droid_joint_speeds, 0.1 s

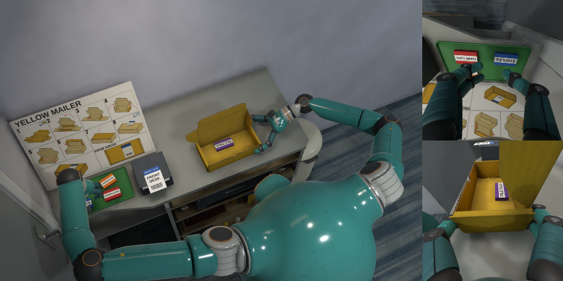R joints 45 52 -49 92 127 -49 11, 445 -62 881, 0 92 -40, 100 1 1, 104, tips 0 -61 146, 12 60 147, -12 60 147. L joints 64 101 -70 90 102 -64 -86, 431 559 950, 18 1 -98, 0 100 1, 32, tips 0 26 145, 12 -24 147, -12 -22 147. Torso joints 481. Base. Camera -247 338 2332, 45 -16 -88, -39 -92 -4

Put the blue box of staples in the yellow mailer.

[0.04, 0.03, 0.02, 0.04, 0.00, -0.01, 0.07, 0.29, 0.000, 0.000, 0.000, 0.000, 0.000, 0.000, 0.000, 0.000, 0.000, 0.01, 0.04, 0.00, 0.07, -0.05, 0.01, 0.06, 0.82, 0.000, -0.021, 0.002, 0.000, 0.012, 0.002, 0.000, 0.023, 0.002, 0.000, 0.000, 0.000, 0.00]
